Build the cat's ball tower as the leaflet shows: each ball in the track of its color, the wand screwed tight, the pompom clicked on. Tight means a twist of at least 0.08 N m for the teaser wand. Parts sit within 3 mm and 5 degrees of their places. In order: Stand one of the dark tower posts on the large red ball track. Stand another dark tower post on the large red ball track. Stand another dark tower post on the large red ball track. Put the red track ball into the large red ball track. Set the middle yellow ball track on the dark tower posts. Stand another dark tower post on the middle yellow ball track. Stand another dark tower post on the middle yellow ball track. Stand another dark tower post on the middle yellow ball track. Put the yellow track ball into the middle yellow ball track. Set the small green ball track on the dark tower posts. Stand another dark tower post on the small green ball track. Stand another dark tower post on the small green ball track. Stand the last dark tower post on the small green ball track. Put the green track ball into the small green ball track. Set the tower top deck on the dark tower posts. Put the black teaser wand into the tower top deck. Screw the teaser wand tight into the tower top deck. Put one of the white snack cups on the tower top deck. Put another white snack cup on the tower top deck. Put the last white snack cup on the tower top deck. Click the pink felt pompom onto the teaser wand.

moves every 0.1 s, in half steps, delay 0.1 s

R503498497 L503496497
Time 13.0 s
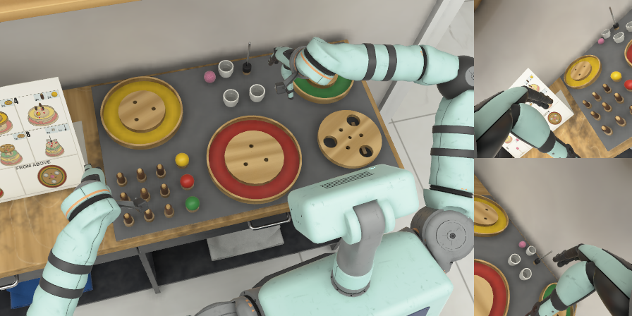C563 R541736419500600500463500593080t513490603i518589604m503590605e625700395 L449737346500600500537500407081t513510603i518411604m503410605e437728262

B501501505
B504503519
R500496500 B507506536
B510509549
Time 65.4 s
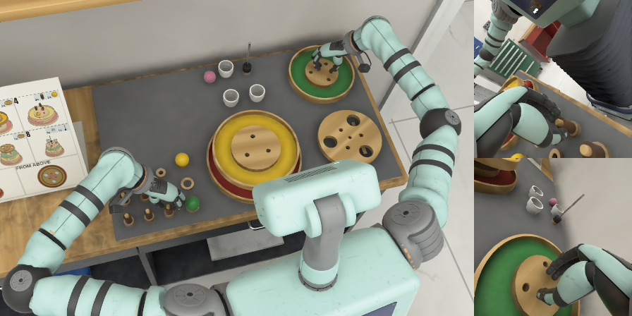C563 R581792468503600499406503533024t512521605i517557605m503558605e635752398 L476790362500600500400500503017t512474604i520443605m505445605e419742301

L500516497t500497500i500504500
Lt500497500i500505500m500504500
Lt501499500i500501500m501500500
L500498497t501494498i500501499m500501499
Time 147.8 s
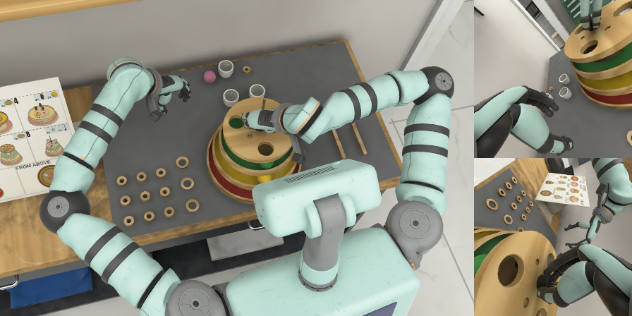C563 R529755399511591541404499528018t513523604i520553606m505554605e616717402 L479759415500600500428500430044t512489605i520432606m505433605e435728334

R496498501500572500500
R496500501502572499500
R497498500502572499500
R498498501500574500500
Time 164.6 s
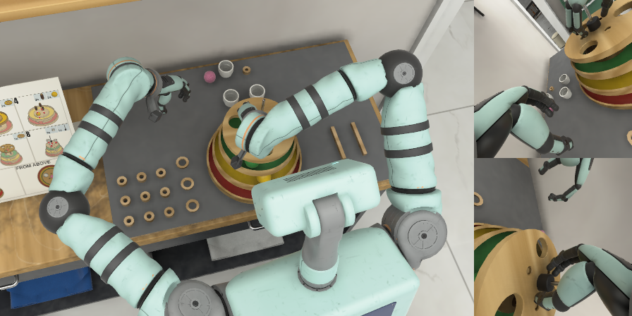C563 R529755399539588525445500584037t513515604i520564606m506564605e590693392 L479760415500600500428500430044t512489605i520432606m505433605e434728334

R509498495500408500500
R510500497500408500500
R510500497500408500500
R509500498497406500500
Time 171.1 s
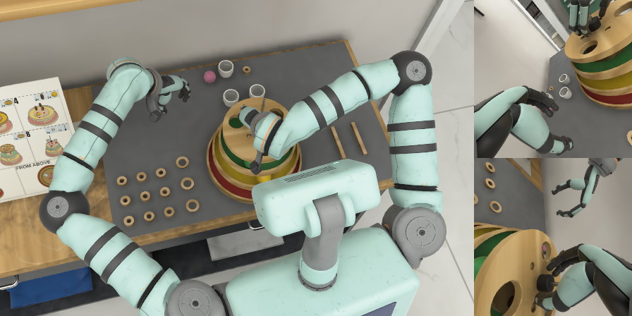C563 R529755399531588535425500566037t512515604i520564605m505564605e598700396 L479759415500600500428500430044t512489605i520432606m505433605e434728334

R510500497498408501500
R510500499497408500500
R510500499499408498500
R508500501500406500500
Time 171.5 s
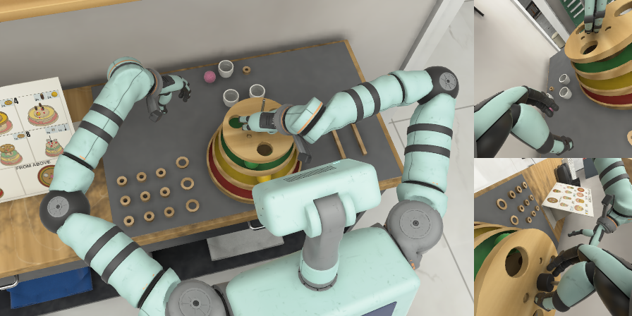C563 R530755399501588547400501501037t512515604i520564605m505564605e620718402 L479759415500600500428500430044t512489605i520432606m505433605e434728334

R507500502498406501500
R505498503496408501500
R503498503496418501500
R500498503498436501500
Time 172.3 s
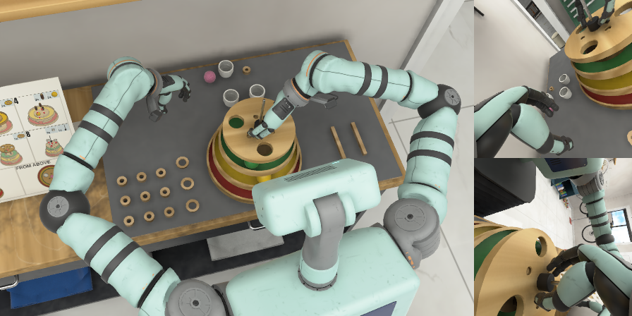C563 R530755399462588527442500418037t512515604i520564605m505564605e628734402 L479759415500600500428500430044t512489605i520432606m505433605e434728334

hold
Rt500505500i500495500m501495500
hold
Rt500505500i500495500m500495500
Rt500504500i500495500m500495500
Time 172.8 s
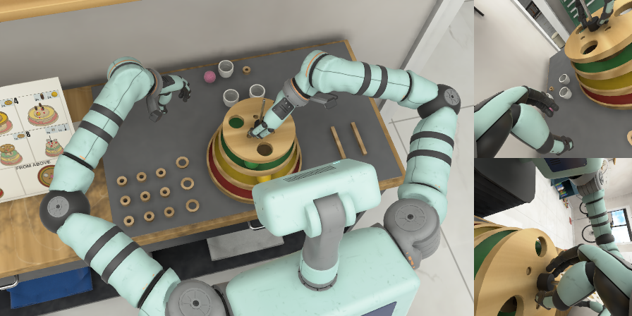C563 R530756399462588527442500419030t512518604i520560605m506561605e628734402 L479759415500600500428500430044t512489605i520432606m505433605e434728334

Rt500504500i500495500m500495500
Rt500504500i500494500m500495500
Rt500499500i500499500m500494500
Rt500503499i500498499m500498499
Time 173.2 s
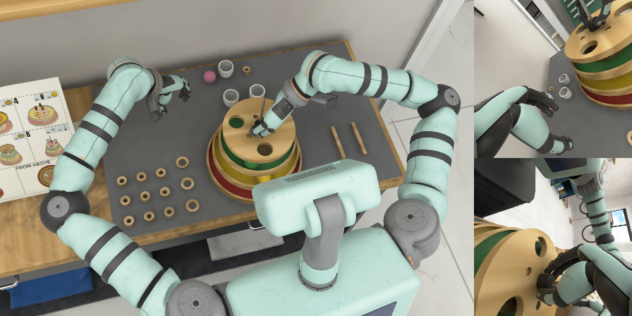C563 R530755399462588527442500419022t512521605i520555606m506556606e628734402 L479759415500600500428500430044t512489605i520432606m505433605e434728334

Rt501510498i499495498m500496498
Rt502516496i499493498m499495497
R500498497500510500500t501512497i499495499m500496498
R500498497500526500500t501512497i499494499m500495498
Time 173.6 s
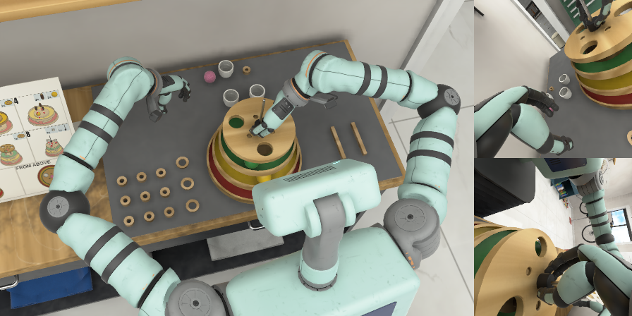C563 R530756399462588527441500419019t513522604i520555605m505555605e628734402 L479759415500600500428500430044t512489605i520432606m505433605e434728334

R499500496500544500500i499493498m500494498
R498500494500562500500
R496500495502572499500t502513497i499492498m499493498
R495500497500576500500t502515496m500492497e481468503
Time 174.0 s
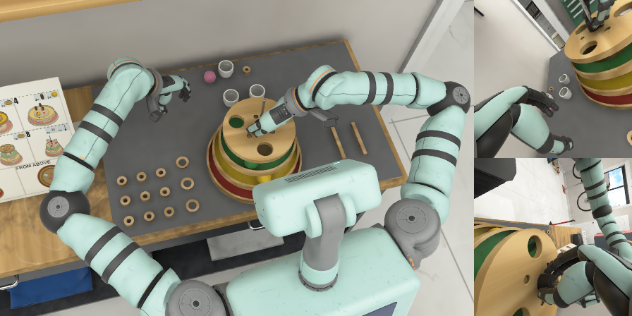C563 R530756399476589540415500448019t512522604i520554605m505555605e631729400 L479759415500600500428500430044t512489605i520432606m505433605e434728334

R495500497500576500500t503516495i499492498
R495500497500576500500m500493497
R496500498501578502500
R496500498502578499500
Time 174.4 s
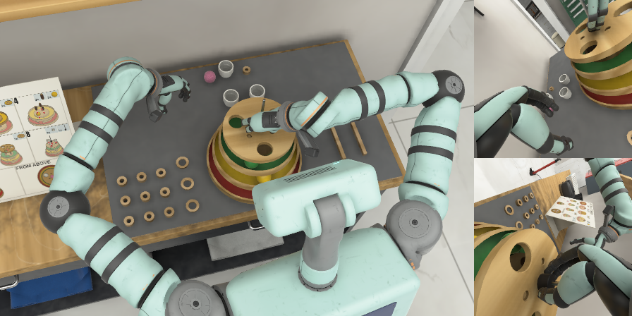C563 R530756399502589546400500503019t512523604i520554605m506554605e624720401 L479759415500600500428500430044t512489605i520432606m505433605e435728334

R494500500502576499500
R496500501502576499500
R497500500502578499500
R497500500502578499500
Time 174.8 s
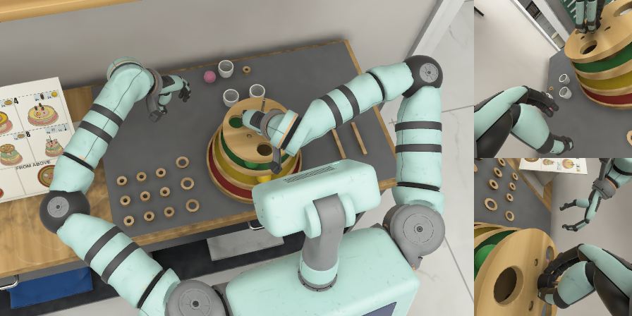C563 R529756399527589538419500558019t512523604i520554605m505554605e607707400 L479759415500600500428500430044t512489605i520432606m505433605e435728334

R497498503500578500500
R500500503499578498500
R500500503500576497500
R500498503502576499500
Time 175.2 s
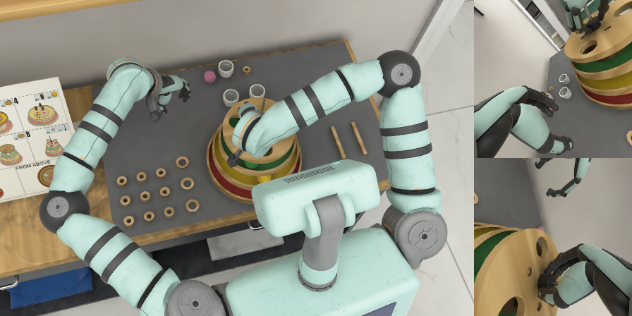C563 R529756400544589516465500594019t512523604i520554605m505554605e589693391 L479759415500600500428500430044t512489605i520432606m505433605e435728334

R503500503500578500500
R503500503499576498500e436492462
R503498503499568498500
R504498502500552500500
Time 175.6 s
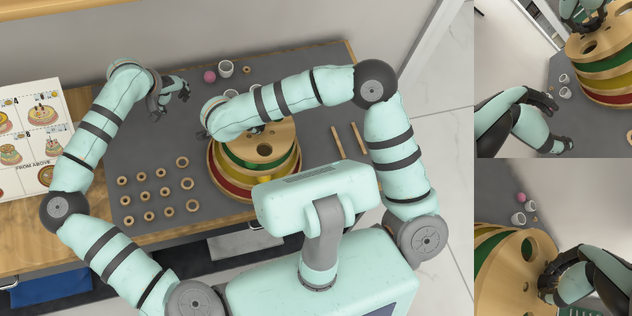C563 R529756400546588489522500597019t512523604i520554605m505554605e574686380 L479759415500600500428500430044t512489605i520432606m505433605e435728334

R503500500500532500500
R503500497500514500500t504516496
hold
hold
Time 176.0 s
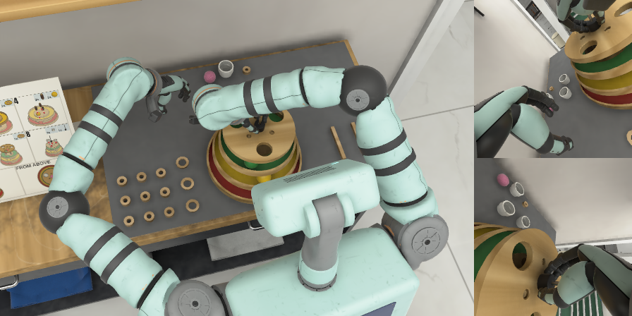C563 R529756400542589480542500591019t512522604i520554605m505554605e569686376 L479759415500600500428500430044t512489605i520432606m505433605e434728334

Rt503512497i499494498m500495498
R502500496499496498500t501504499i500498499m500498499
R502498496499492498500t500499500i500501500m500501500
R502498496500486500500t500499500i500501500m500501500
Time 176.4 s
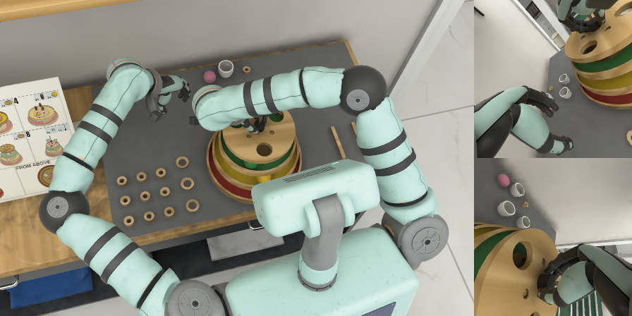C563 R529756400543588481541500591020t512522604i520555605m506555605e569685376 L479759415500600500428500430044t512489605i520432606m505433605e434728334

R502498496500470500500t500498500i500502500m500502500
R500496494500452500500t500498500i500502500m500502500e533512532
R502496493498432501500t500494500i500507500m500506500
R505498493497416500500t500494500i500508500m500507500
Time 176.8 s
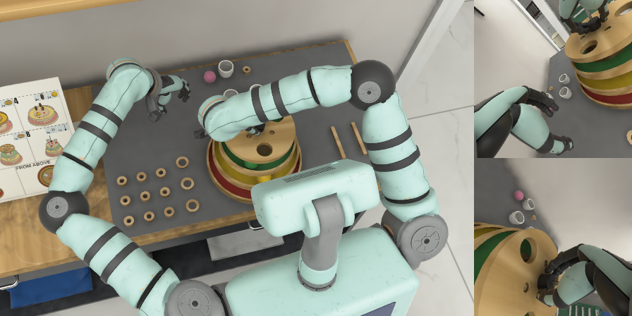C563 R529756400547588494513500599025t512520604i520557605m505558605e573686379 L479759415500600500428500430044t512489605i520432606m505433605e434728334

R506498492500408500500i500506500
R505498490500408500500e585558567
R505498493500408500500
R507498496498408501500t501500500
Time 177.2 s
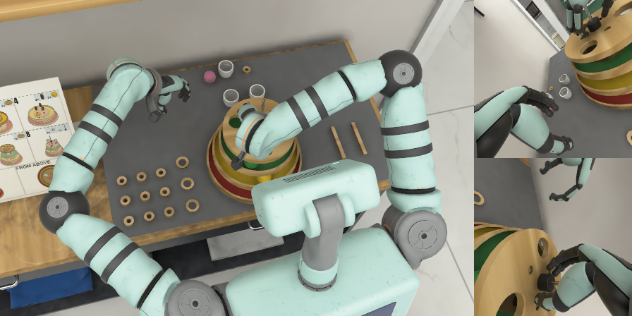C563 R529756399540588526445500584037t512515604i520564605m506564605e590693391 L479759415500600500428500430044t512489605i520432606m505433605e434728334

R509498495498408501500
R510500497500408500500
R510500497500408500500
R509500498500408500500
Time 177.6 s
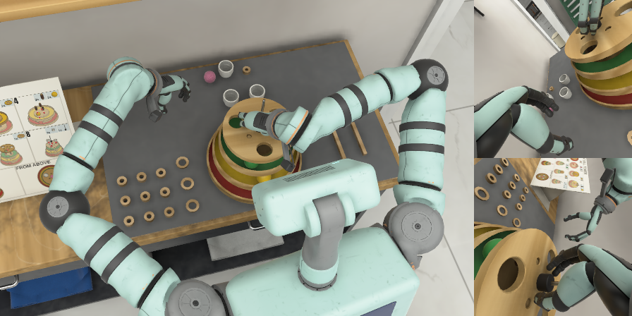C563 R530756399513588545404500528037t513515604i520564605m506564605e612712401 L479759415500600500428500430044t512489605i520432606m505433605e434728334

R508500501498406501500
R507498502497406500500
R505498503497406500500
R504498505498410501500
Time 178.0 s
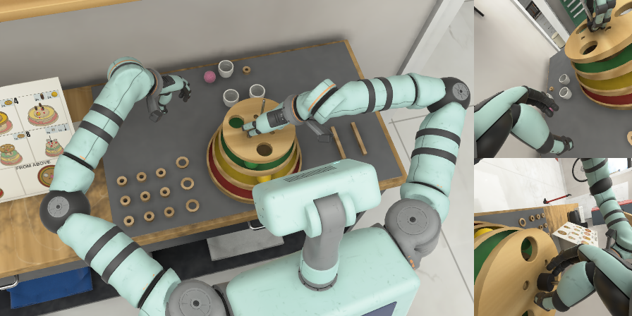C563 R530755399481588543410502457037t513515604i520564605m506564605e629725400 L479759415500600500428500430044t512489605i520432606m505433605e434728334

R503498503497428503500
R500498500496448501500
R500498497497472500500
R500498497
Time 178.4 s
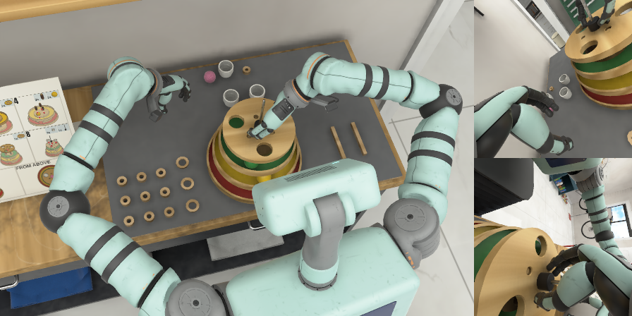C563 R530756400462588528440500420037t513515604i520564605m506564605e629734401 L479759415500600500428500430044t512489605i520432606m505433605e434728334

R500498497500498500500
R500498497500500500500
Rt500503500i500497500m500497500
Rt500505500i500495500m500495500
Ri500495500m500495500
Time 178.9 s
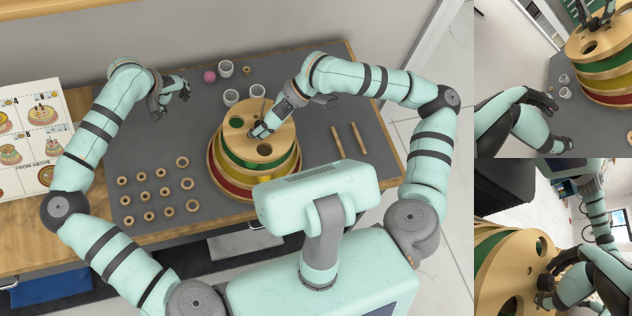C563 R530756399462588527442500419036t513515604i520564605m505564605e628734402 L479759415500600500428500430044t512489605i520432606m505433605e434728334

R502496499t500504500i500495500m500495500
Rt500504500i500495500m500495500
Ri500495500m500495500
Rt500504500i500495500m500495500
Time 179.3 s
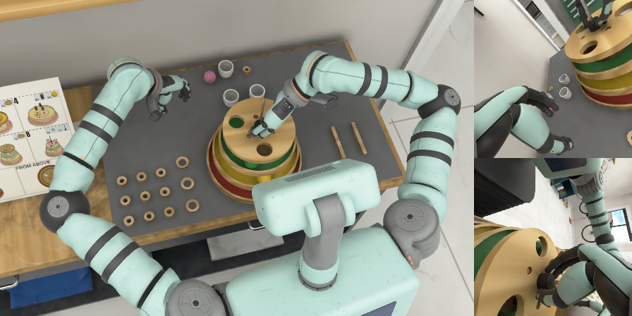C563 R530756399462588527442500419025t513520604i520557605m505558605e628734402 L479759415500600500428500430044t512489605i520432606m505433605e434728334

Rt500499500i499499500m500499500
Rt500506499i499497499m500498499
Rt501512497i499494498m500495498
R500498497500502500500t501517495i499492497m499493496
R500498497500516500500m499493497
R499498496500534500500i499491498m499492497
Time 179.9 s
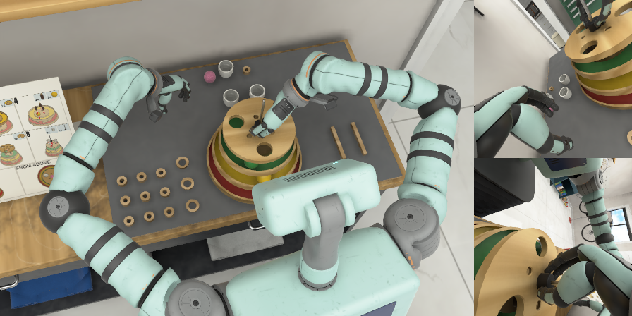C563 R530756399462588528440500420019t513523604i520555605m505555605e628734402 L479759415500600500428500430044t512489605i520432606m505433605e434728334

R498500494502554499500
R498500494502570499500
R496500495500576500500
R495500497498576501500e473470505
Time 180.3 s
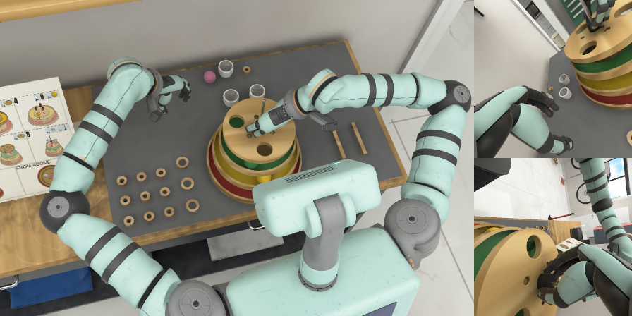C563 R530756399479588542411501454019t512523604i521554605m505554605e631728400 L479759415500600500428500430044t512489605i520432606m505433605e434728334

R495500497500576500500
R496500498500576500500t503516496
R494500500500576500500
R494500500502578499500
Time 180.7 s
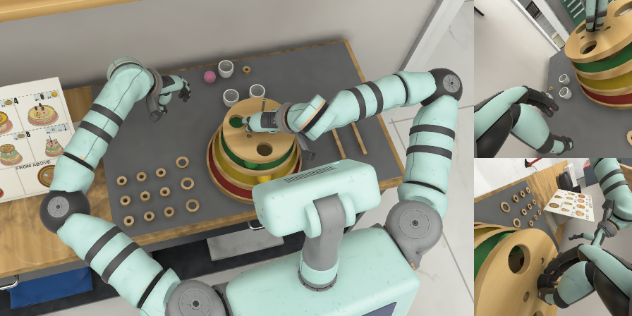C563 R530756399505589546401500511019t512522604i521553605m505554605e622719401 L479759415500600500428500430044t512489605i520432606m505433605e434729334

R497500500502578499500
R497500500502576499500
R496500501502576499500
R497500503502578499500
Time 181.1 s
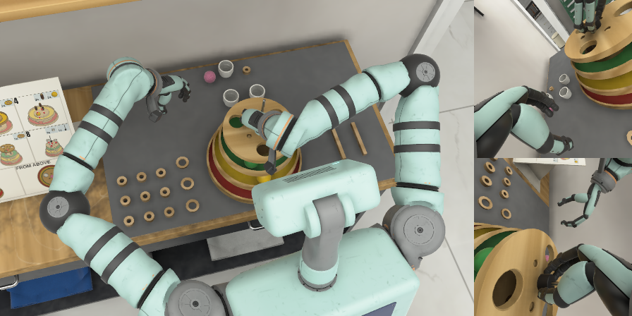C563 R529756399529589535423500564019t511522604i521553605m505554605e604705399 L479759415500600500428500430044t512489605i520432606m505433605e435729334

R500500503500578497500t504517495i498493498
R500500503500578497500
R500500503502578499500
R503500503502576499500
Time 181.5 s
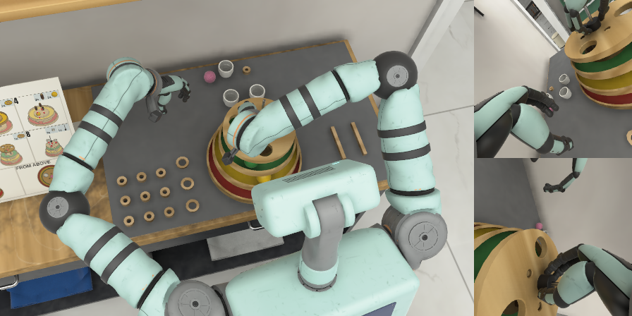C563 R529756400545588513473500596019t511522604i520553605m504554605e586691389 L479759415500600500428500430044t512489605i520432606m505433605e434729334

R503500503499576498500e435486461
R503500503499574498500
R504500502500560500500
R503500500500544500500
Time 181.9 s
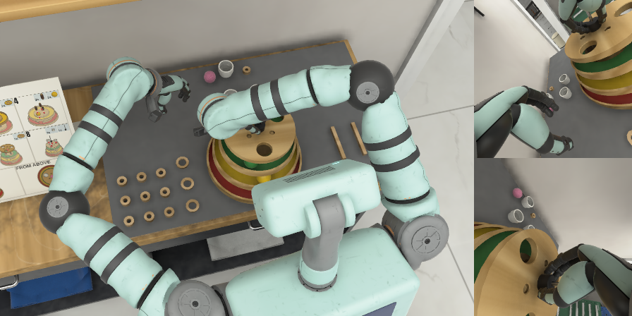C563 R529756400545588487528500596019t512522604i520553605m504554605e572686379 L479759415500600500428500430044t512489605i520432606m505433605e435728334

R503500497500524500500
hold
hold
hold
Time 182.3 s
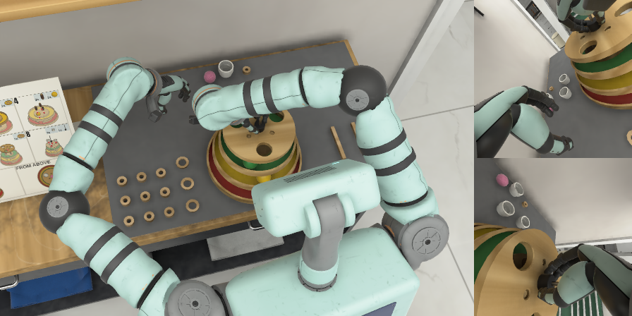C563 R529756400542589481543500590019t512522604i520553605m504554605e568685376 L479759415500600500428500430044t512489605i520432606m505433605e435728334

R502500496499498498500t503510498i499495499m500496499
R502500496499496498500t500502500i500499500m500499500
R502498496497492500500t500499500i500501500m500501500
R502498496497486500500t500499500i500501500m500501500
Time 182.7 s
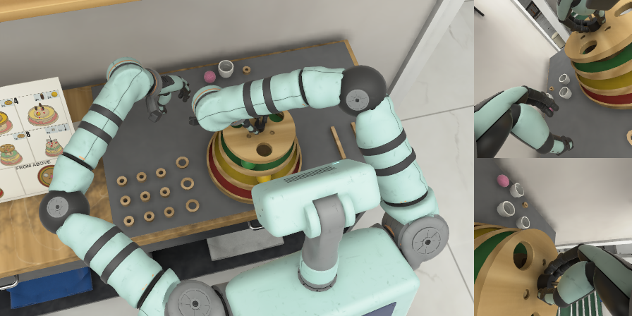C563 R529756400543588482541499591021t512521605i520554606m504555605e568685376 L479759415500600500428500430044t512489605i520432606m505433605e435728334

R502498496500470500500t500498500i500502500m500502500e518510521
R502498493500452500500t500497500i500502500m500502500
R504498492499432498500t500493500i500509500m500508500
R504498492499416498500t501495500i500510499e566528557
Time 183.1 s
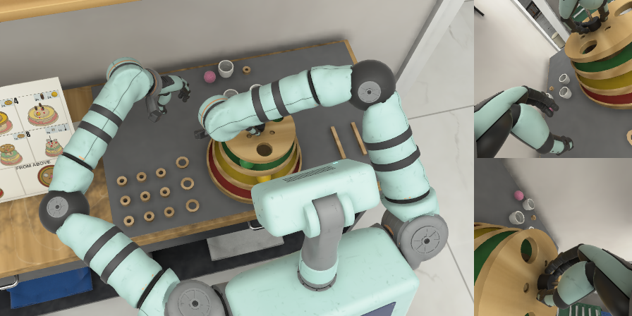C563 R529756400547588494513500599026t511519605i520557606m504558605e573686379 L479759415500600500428500430044t512489605i520432606m505433605e434728334

R504496492498408501500i500510499m501505500
R505498493498408501500i500503500
R508500494498408501500i500499500
R508498494498408501500
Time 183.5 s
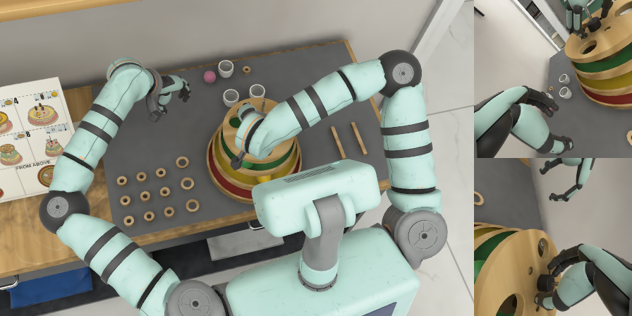C563 R529756399540588525445500584038t512515605i520567605m505564605e589693392 L479759415500600500428500430044t512489605i520432606m505433605e435728334

R509498495500408500500
R510500497500408500500
R510500497500408500500
R510500499500406500500
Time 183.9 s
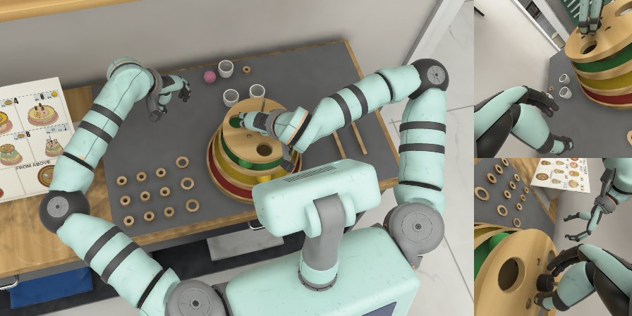C563 R529756399513588545404500528037t512515605i520565605m505564605e612711401 L479759415500600500428500430044t512489605i520432606m505433605e434728334

R508500501497406500500e580572495
R507498502497406500500
R505498503498408501500
R504498505498410501500
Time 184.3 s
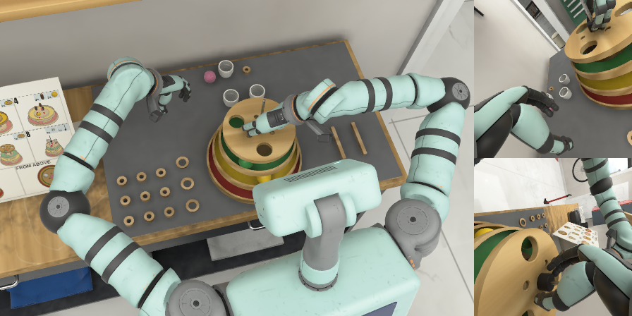C563 R530756399481588543410502457037t512515605i520564605m505564605e629726400 L479759415500600500428500430044t512489605i520432606m505433605e434728334

R503498503497426503500
R500498500496448501500
R500498497497472500500
hold
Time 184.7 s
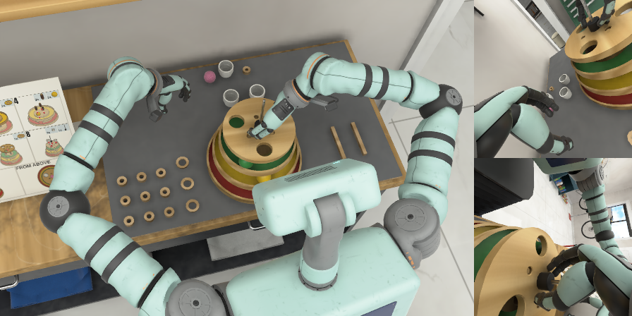C563 R530756400462588528440500420037t512515605i520564605m505564605e629734401 L479759415500600500428500430044t512489605i520432606m505433605e434728334

hold
hold
R500498500500500500500t500503500i500498500m500497500
Rt500506500i500496500m500495500
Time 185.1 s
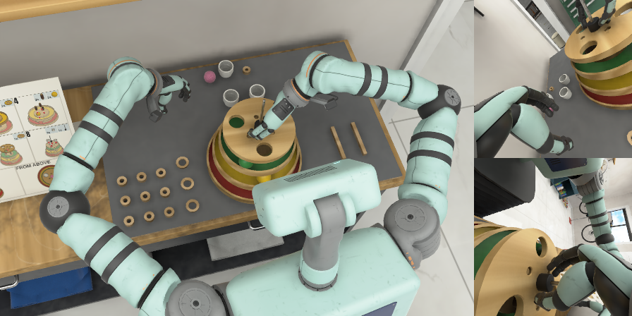C563 R530756399462588527442500419037t512515605i520564605m505564605e628734402 L479759415500600500428500430044t512489605i520432606m505433605e434728334

Ri500496500m500495500
Rt500505500i500496500m500494500
Rt500505500i500496500m500494500
Rt500505500i500496500m500494500
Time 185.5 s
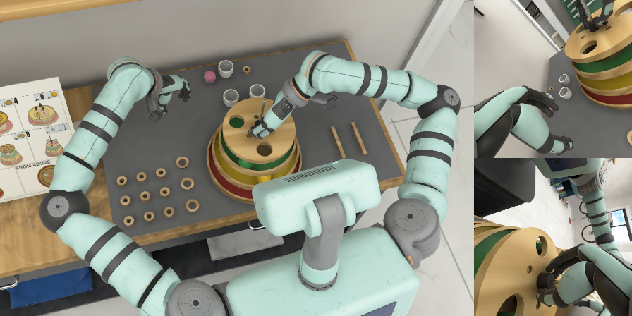C563 R530756400462588527442500419025t512520605i520560605m505557606e628734402 L479759415500600500428500430044t512489605i520432606m505433605e434728334

Rt500505500i500496501m500494500
Rt500500499i500496500m500500499
Rt500499499i500495500
Rt501507498i500498499m500495498
Rt501513497i500496499m500492498
Rt501516497i499495499m500492498
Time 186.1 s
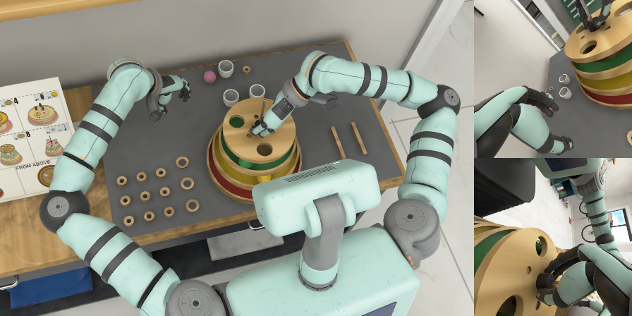C563 R530756399462588527442500419021t513522604i520555606m506554605e628734402 L479759415500600500428500430044t512489605i520432606m505433605e434728334

R502498496500502500500i499495499
R502498496500516500500i499494498
R499500496502534499500m499492497
R498500494502554499500t502515496i499494498m499491497
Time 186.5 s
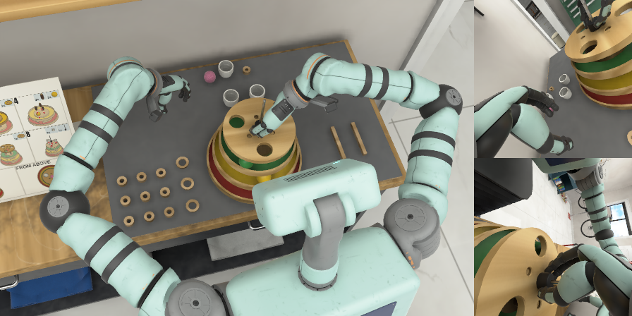C563 R530756399464588530435500424019t512523605i520555605m506554606e629734401 L479759415500600500428500430044t512489605i520432606m505433605e434728334

R498502494500570500500t503517495i499493498m499491496
R496500495500576500500t504519494m500490496
R495500497500576500500
R495500497500576500500
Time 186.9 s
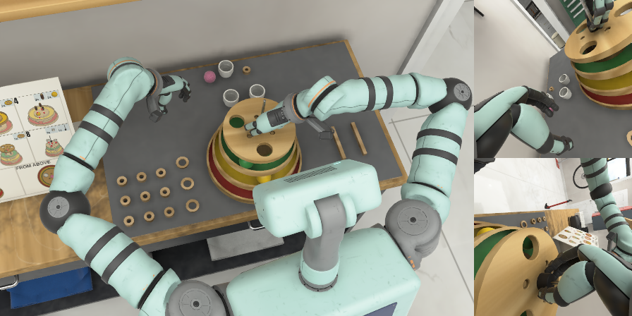C563 R530756399485588544406501467018t511523605i520555605m505554605e630725400 L479759415500600500428500430044t512489605i520432606m505433605e435728334

R495500497500578500500
R495500497501578502500
R496500498501578502500
R494500500500576500500
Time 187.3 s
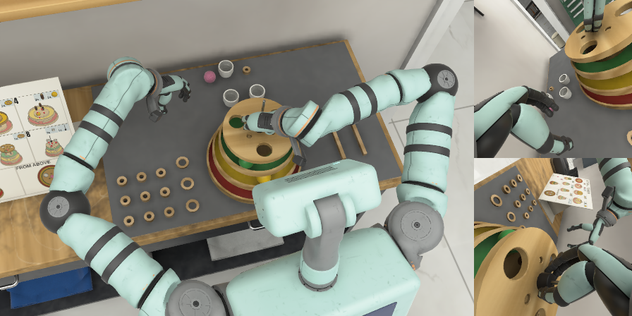C563 R530756399512588545403500525018t512523605i520555605m506554605e618715401 L479759415500600500428500430044t512489605i520432606m505433605e435728334

R494500500500576500500
R496500501502578499500
R496500501500578497500
R497500503500578497500
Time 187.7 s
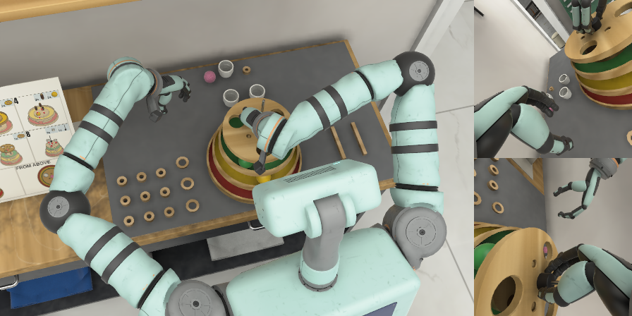C563 R529756399535589531434500575018t511523605i520555605m506554605e599701397 L479759415500600500428500430044t512489605i520432606m505433605e435728334

R500500503502578499500
R500500503502576499500
R500500503500576500500t505518494m499490496e430478457
R501500504500578500500
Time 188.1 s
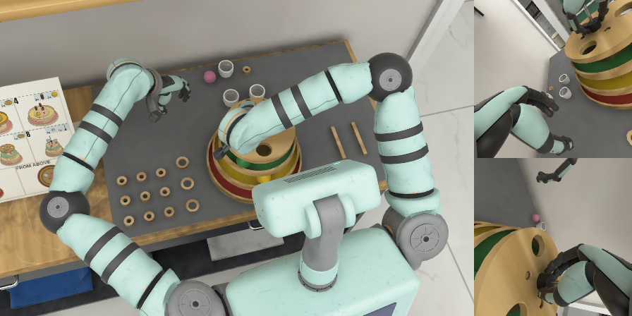C563 R529756400547588506486500599018t511523605i520554605m506554605e582689386 L479759415500600500428500430044t512489605i520432606m505433605e435728334

R501500504500574500500
R501500502502560499500
R503500500502544499500
R503500500500524500500
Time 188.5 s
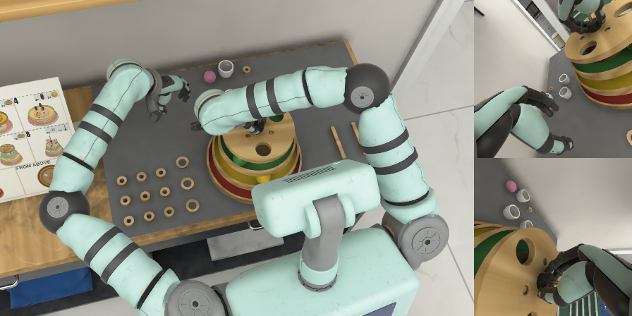C563 R529756400544588483536500593018t512523605i520555605m505553605e570685377 L479759415500600500428500430044t512489605i520432606m505433605e435728334

hold
hold
hold
R502500496500498500500t503511497i499496499m500494498
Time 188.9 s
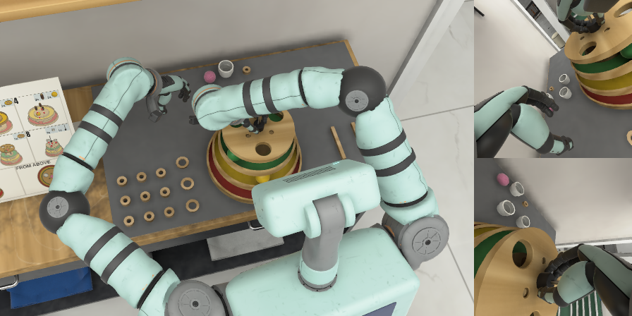C563 R529756400543588480542500591018t512523605i520555605m505553605e568685376 L479759415500600500428500430044t512489605i520432606m505433605e435728334

R502500496500496500500t500502500i500499500m500499500e502510512
R502500499500492500500t500499500i500501500m500501500
R502500499498486501500t500499500i500501500m500501500
R500498494497472500500t500498500i500502500m500502500
